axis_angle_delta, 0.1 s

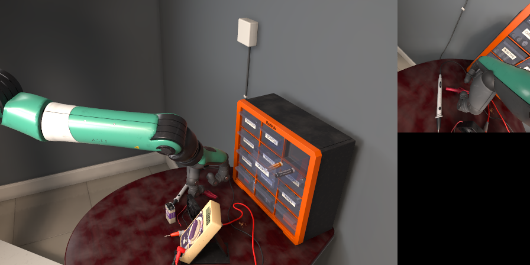R 683 309 22, 2 3 -100, 48 88 4, 15, tips 24 33 133, 26 84 135, 9 54 92. Camera 926 -356 610, -33 80 -50, 93 38 0

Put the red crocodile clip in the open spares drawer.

position: -0.8 0.2 2.5; rotation: -0.14 0.06 0.99 4.6; gripper: 1.5; thumb: 0.0 0.0 0.0; index: 0.0 0.0 0.0; middle: 0.0 0.0 0.0
